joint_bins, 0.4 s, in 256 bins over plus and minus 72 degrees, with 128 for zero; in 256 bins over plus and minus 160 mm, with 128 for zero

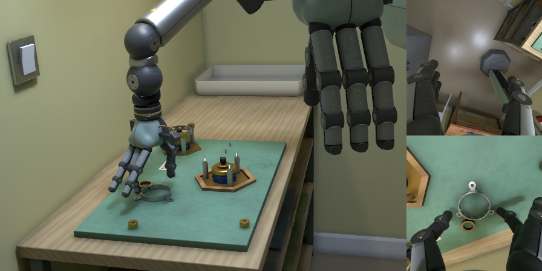R joints 86 30 -115 77 -63 2 95, 584 -233 57, 0 -1 -100, 73 68 -1, 85, tips 0 -52 145, 23 102 130, 0 50 147, -23 101 131. L joints 0 130 4 126 -66 34 -135, 379 412 382, 0 0 -100, 0 -100 0, 126, tips 0 76 145, 23 -74 147, 0 -74 147, -23 -74 147. Torso joints 857. Base. Camera 543 924 540, -6 -95 -32, -99 9 -6

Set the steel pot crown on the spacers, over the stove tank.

127 127 128 127 129 128 127 172 128 128 128 128 128 128 128 128 128 128 128 128 128 128 128 128 128 128 128 255 128 128 128 128 128 128 128 128 128 128 128 128 128 128 128 128
